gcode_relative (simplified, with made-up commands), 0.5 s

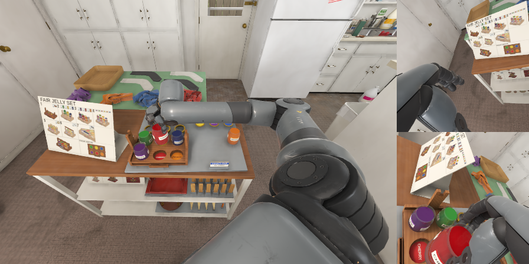R 594 -169 244, -1 0 -100, 97 25 -1, 52, tips 17 11 124, 27 80 125, 6 79 124, -14 42 57. L 417 421 444, 0 0 -100, -100 0 0, 96, tips 17 13 122, 29 -106 123, 6 -107 125, -18 -107 121. Base. Head -35 46. Camera 117 -46 692, 57 -40 -72, -57 -82 0

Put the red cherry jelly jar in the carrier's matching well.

T1 G91 G1 X13.2 Y22.6 Z-63.3 A0.2 B-0.1 C-11.7 S37.1
